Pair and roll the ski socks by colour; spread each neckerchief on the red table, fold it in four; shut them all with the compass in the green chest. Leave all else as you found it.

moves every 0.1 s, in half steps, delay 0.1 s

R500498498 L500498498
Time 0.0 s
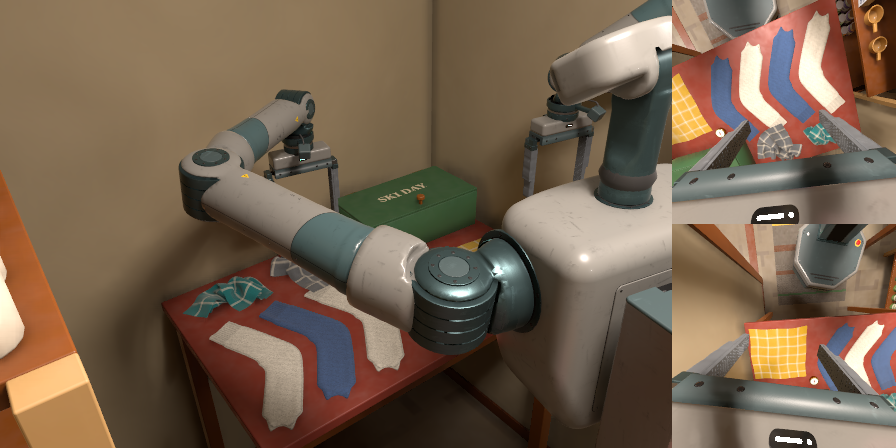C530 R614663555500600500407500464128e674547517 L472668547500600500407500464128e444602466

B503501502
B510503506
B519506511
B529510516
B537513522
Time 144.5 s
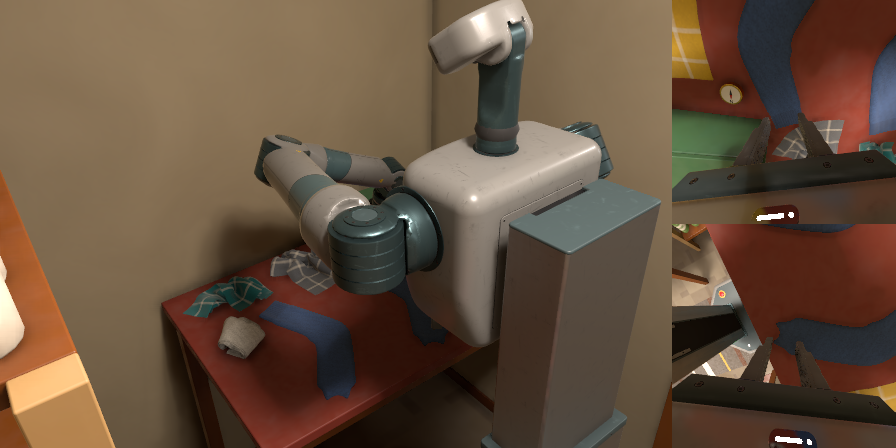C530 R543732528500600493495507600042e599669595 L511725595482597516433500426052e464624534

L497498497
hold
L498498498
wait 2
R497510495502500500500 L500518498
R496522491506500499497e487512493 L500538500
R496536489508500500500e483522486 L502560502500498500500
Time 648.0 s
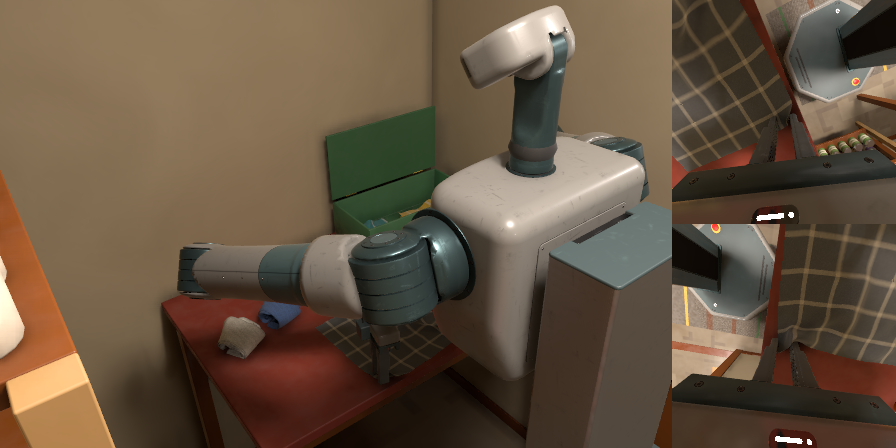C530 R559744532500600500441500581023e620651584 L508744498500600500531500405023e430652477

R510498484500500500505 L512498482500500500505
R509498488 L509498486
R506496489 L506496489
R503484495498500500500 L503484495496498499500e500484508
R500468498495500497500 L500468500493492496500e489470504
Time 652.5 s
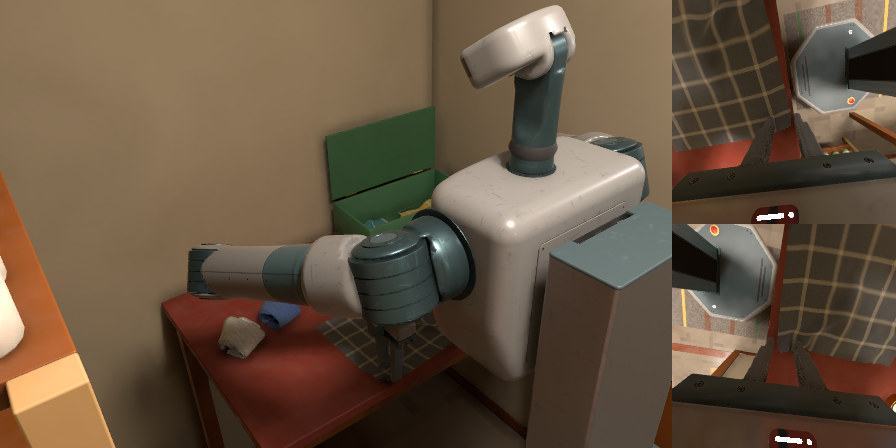C530 R557741530499600502441497581037e617651584 L513741497499600502553502415037e433654480

R500512498 L500512498e502502500
R500514498 L500514498
R500514498 L500514498
R500514498 L500514498
R500512498 L500512498
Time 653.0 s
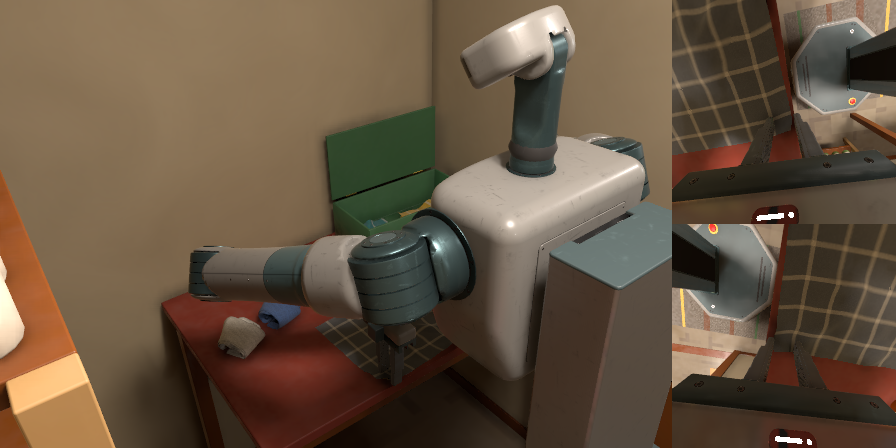C530 R557744530499600502441497581037e617653583 L513744497499600502553502415037e434655480

L500508498
hold
hold
hold
R498502502500500500497 L498502502500500500496
R497502503500500500493 L495502503500500500493
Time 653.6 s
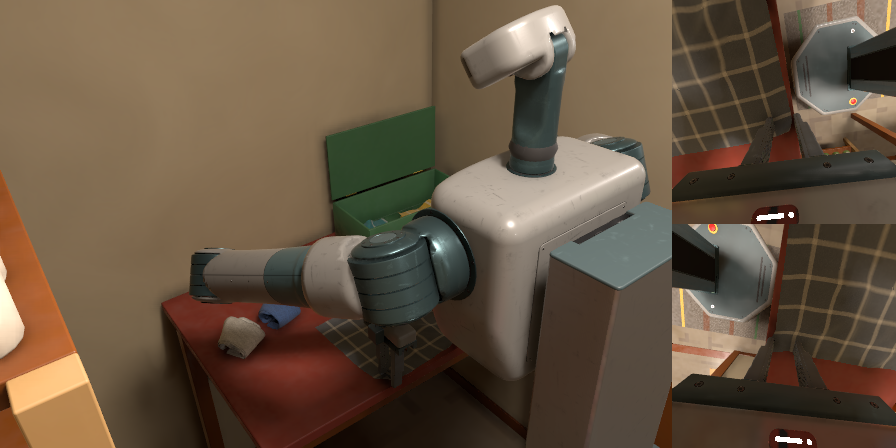C530 R557745530499600502441497581037e618653583 L513745497499600502553502415037e434656480

R494502507 L494502507
R494502509502500500496 L494502507500500500496
L494502507
R497502505502500500495 L495502505500500500496
R497502505 L495502503
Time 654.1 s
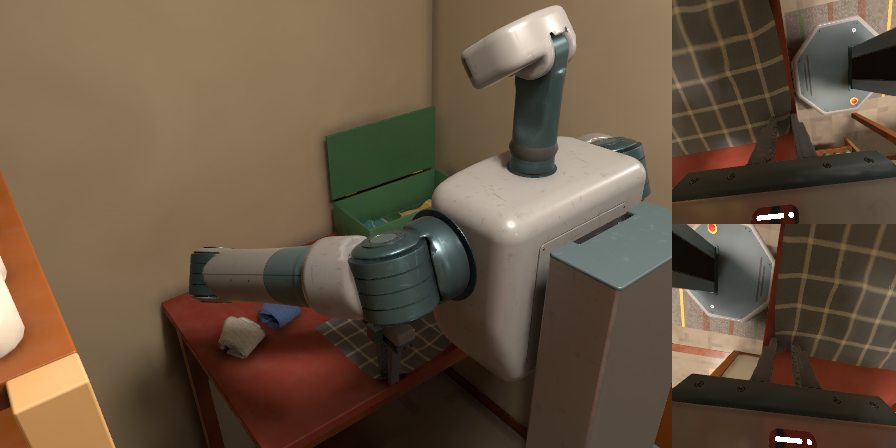C530 R556745531499600502441498581026e617653583 L512745498498600502553503415026e434656480

R497502505502500500496 L496502501500500500496
L498502502
R497502503500500500496 L498502502500500500496
R497502503 L498502502
R497502503500500500496 L496502501500500500495
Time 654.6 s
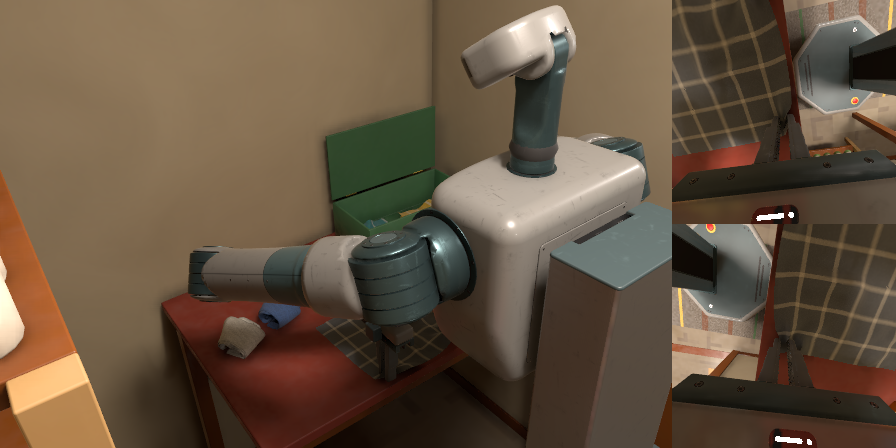C530 R556745532499600502441497581014e617653583 L512745499498600502553503415014e434655480

R497500503 L495502503
R497500503502500500497
hold
R500500502502500500505
hold
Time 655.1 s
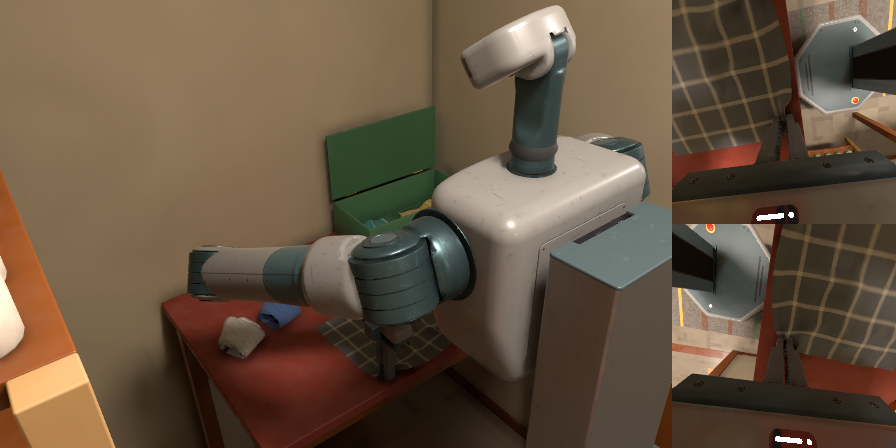C530 R555745532499600502441497581004e617652583 L511745500498600502553503415012e433655480

R500502500500500500503 L498502500500500500495
hold
hold
hold
R500500500500500500495 L500502498500500500495
